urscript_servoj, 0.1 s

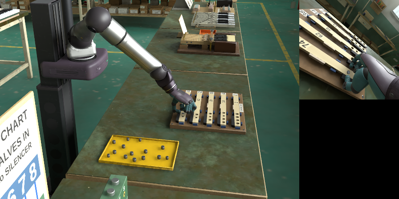R joints 56 66 47 104 53 -22 -100, 571 -122 846, 0 0 -100, 100 -1 0, 15, tips 18 26 107, 18 68 108, 7 43 69, -10 41 62, -22 40 56. Torso joints 739. Base. Camera 697 -1620 1621, -17 89 -42, 98 18 0
servoj([0.9695, 1.1474, 0.8265, 1.8189, 0.9335, -0.3886, -1.7376])
rq_move(215)
set_thumb([0.018, 0.026, 0.107])
set_index([0.018, 0.068, 0.108])
set_middle([0.007, 0.043, 0.069])
set_ring([-0.010, 0.041, 0.062])
set_little([-0.022, 0.040, 0.056])
set_torso([0.739])
set_base([0.000, 0.000, 0.0000])

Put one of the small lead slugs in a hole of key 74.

rq_move(218)
set_thumb([0.018, 0.027, 0.107])
set_middle([0.007, 0.043, 0.073])
set_ring([-0.011, 0.041, 0.063])
set_little([-0.021, 0.039, 0.058])
set_base([0.000, 0.000, 0.0001])
